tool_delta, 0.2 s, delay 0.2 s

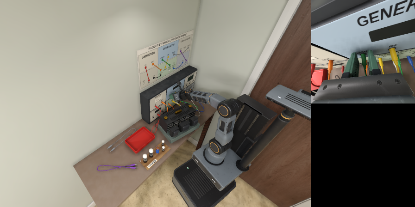R 150 843 1003, -65 53 54, 70 14 70, 25. Base. Camera 1039, 1 68 73, 100 -1 0

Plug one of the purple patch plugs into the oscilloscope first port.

R507501475493506509517
